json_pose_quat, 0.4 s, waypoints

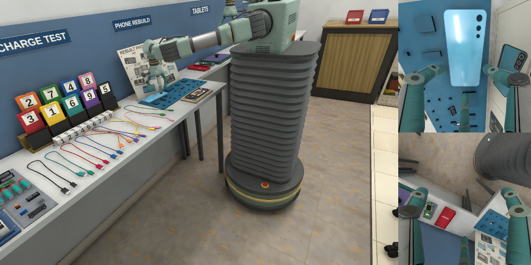R 377 -246 1083, 0 0 -100, 0 100 0, 142, tips 0 -82 147, 71 41 147, -71 41 147. L 584 308 845, 0 0 -100, 91 41 0, 75, tips 0 47 146, 39 -23 146, -39 -22 146. Base. Camera -327 1200 1310, 49 -68 -54, -84 -54 -8
{"right": {"position": [0.377, -0.246, 1.083], "rotation": [0.001, 0.001, -1.000, -0.002], "gripper": 0.142, "thumb": [0.000, -0.082, 0.147], "index": [0.071, 0.041, 0.147], "middle": [-0.071, 0.041, 0.147]}, "left": {"position": [0.584, 0.308, 0.845], "rotation": [0.001, -0.543, -0.840, 0.000], "gripper": 0.075, "thumb": [0.000, 0.047, 0.146], "index": [0.039, -0.023, 0.146], "middle": [-0.039, -0.022, 0.146]}, "base": [0.000, 0.000, 0.000]}

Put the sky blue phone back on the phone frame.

{"left": {"position": [0.584, 0.310, 0.838], "rotation": [0.000, -0.543, -0.840, -0.002], "gripper": 0.077, "thumb": [0.000, 0.047, 0.147], "index": [0.040, -0.024, 0.146], "middle": [-0.041, -0.023, 0.146]}}
